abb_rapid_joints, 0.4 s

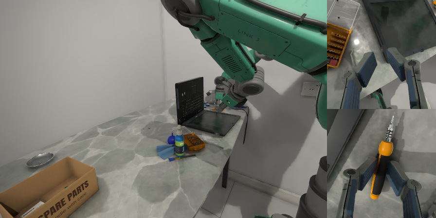R joints 106 20 11 58 -17 -47 -33, 651 -425 18, 5 4 -100, 48 -88 -1, 16. L joints 124 18 53 140 -148 -56 -26, 411 31 191, 64 -41 -65, -10 -88 46, 18. Torso joints 262. Base. Camera 109 681 416, 68 -66 -31, -70 -71 -5
T_ROB_R: MoveAbsJ [106.5,20.0,10.6,57.7,-17.3,-47.0,-33.4], vmax, fine, tool0;
T_ROB_R: g_MoveTo 16.1;
T_ROB_L: MoveAbsJ [124.3,18.2,52.9,139.9,-147.7,-56.4,-26.1], vmax, fine, tool0;
T_ROB_L: g_MoveTo 18.0;
Set_torso [261.6];
Set_base [0.0,0.0,0.0];

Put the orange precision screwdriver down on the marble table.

T_ROB_R: MoveAbsJ [105.5,20.0,10.7,56.9,-17.3,-46.7,-33.5], vmax, fine, tool0;
T_ROB_R: g_MoveTo 28.4;
T_ROB_L: MoveAbsJ [124.6,18.4,52.8,140.1,-147.5,-56.2,-26.2], vmax, fine, tool0;
Set_base [-0.1,0.1,0.0];
